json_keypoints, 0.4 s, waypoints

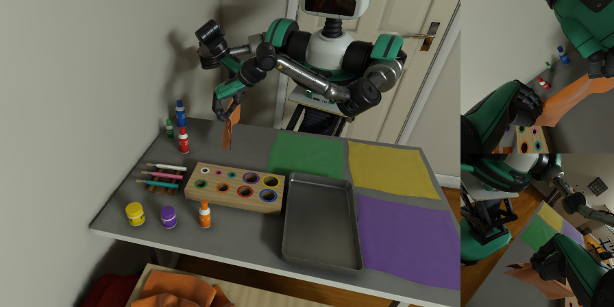R 430 -190 180, -1 -1 -100, -36 93 -1, 0, tips 15 45 122, 22 52 126, 5 51 127, -12 43 119, -27 49 109. L 593 -129 180, -1 0 -100, -36 93 0, 0, tips 17 -47 121, 20 -61 125, 4 -56 126, -12 -52 122, -28 -55 109. Base. Camera 1236 302 630, -66 -43 -61, -55 83 1
{"right": {"points": [431.1, -188.9, 300.2, 433.9, -199.2, 180.3, 426.8, -180.5, 180.1], "thumb": [14.9, 45.1, 121.9], "index": [22.2, 52.0, 126.2], "middle": [5.5, 51.5, 126.7], "ring": [-11.6, 42.9, 119.4], "little": [-27.3, 49.4, 109.4]}, "left": {"points": [594.2, -128.7, 300.4, 589.7, -119.8, 180.4, 596.9, -138.5, 180.4], "thumb": [16.7, -47.5, 120.8], "index": [20.3, -61.5, 125.0], "middle": [3.6, -56.1, 126.0], "ring": [-12.3, -52.2, 121.8], "little": [-27.7, -54.6, 109.2]}, "base": [0.0, 0.0, 0.000]}

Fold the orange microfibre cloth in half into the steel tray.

{"right": {"points": [430.4, -188.9, 299.3, 433.2, -198.8, 179.3, 426.1, -180.0, 179.3], "thumb": [19.9, 76.4, 103.2], "index": [18.1, 25.7, 113.4], "middle": [4.9, 37.5, 118.7], "ring": [-11.5, 42.6, 119.2], "little": [-28.0, 49.8, 109.3]}, "left": {"points": [592.9, -129.2, 301.2, 589.0, -120.2, 181.2, 596.0, -138.9, 181.2], "thumb": [19.9, -74.5, 104.5], "index": [20.0, -41.2, 116.9], "middle": [4.6, -44.1, 120.1], "ring": [-12.3, -52.2, 121.9], "little": [-27.6, -55.4, 109.2]}, "base": [1.3, -0.4, 0.002]}
